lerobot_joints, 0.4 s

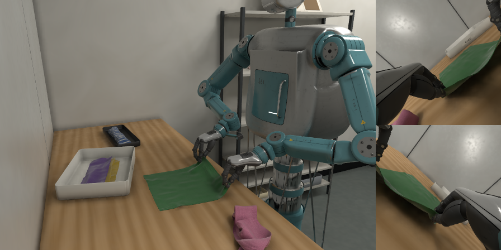R joints 35 42 -97 118 -37 -75 101, 365 -120 47, 41 7 -91, 90 9 42, 0, tips 14 42 125, 22 48 125, 4 48 125. L joints 8 37 -63 117 -42 -59 81, 370 113 47, 42 -8 -90, -90 10 -42, 0, tips 16 -41 125, 23 -51 126, 4 -46 124. Torso joints 367. Base. Camera 839 903 532, -37 -89 -29, -92 39 -2
{"right_j1.pos": 35.5, "right_j2.pos": 41.8, "right_j3.pos": -96.9, "right_j4.pos": 118.1, "right_j5.pos": -37.2, "right_j6.pos": -75.4, "right_j7.pos": 101.0, "right_grip.pos": 0, "right_thumb_x.pos": 13.7, "right_thumb_y.pos": 41.6, "right_thumb_z.pos": 124.5, "right_index_x.pos": 21.7, "right_index_y.pos": 47.9, "right_index_z.pos": 124.9, "right_middle_x.pos": 4.3, "right_middle_y.pos": 47.9, "right_middle_z.pos": 124.6, "left_j1.pos": 7.5, "left_j2.pos": 36.9, "left_j3.pos": -62.9, "left_j4.pos": 117.3, "left_j5.pos": -41.9, "left_j6.pos": -58.9, "left_j7.pos": 80.5, "left_grip.pos": 0, "left_thumb_x.pos": 15.5, "left_thumb_y.pos": -41.5, "left_thumb_z.pos": 125.3, "left_index_x.pos": 22.5, "left_index_y.pos": -51.3, "left_index_z.pos": 126.0, "left_middle_x.pos": 4.3, "left_middle_y.pos": -46.0, "left_middle_z.pos": 124.0, "t1.pos": 367.1, "forward.pos": 0.0, "left.pos": 0.0, "turn_left.pos": 0.0}

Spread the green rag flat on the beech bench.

{"right_j1.pos": 32.8, "right_j2.pos": 41.1, "right_j3.pos": -97.8, "right_j4.pos": 116.1, "right_j5.pos": -40.6, "right_j6.pos": -75.5, "right_j7.pos": 103.0, "right_grip.pos": 0, "right_thumb_x.pos": 18.4, "right_thumb_y.pos": 69.2, "right_thumb_z.pos": 112.5, "right_index_x.pos": 18.6, "right_index_y.pos": 30.4, "right_index_z.pos": 116.5, "right_middle_x.pos": 4.8, "right_middle_y.pos": 40.7, "right_middle_z.pos": 120.3, "left_j1.pos": 4.6, "left_j2.pos": 36.5, "left_j3.pos": -63.6, "left_j4.pos": 115.5, "left_j5.pos": -46.6, "left_j6.pos": -58.0, "left_j7.pos": 83.5, "left_grip.pos": 0, "left_thumb_x.pos": 18.4, "left_thumb_y.pos": -70.9, "left_thumb_z.pos": 111.2, "left_index_x.pos": 18.9, "left_index_y.pos": -31.1, "left_index_z.pos": 115.9, "left_middle_x.pos": 4.9, "left_middle_y.pos": -38.5, "left_middle_z.pos": 119.9, "t1.pos": 367.1, "forward.pos": 0.1, "left.pos": 0.2, "turn_left.pos": 0.0}
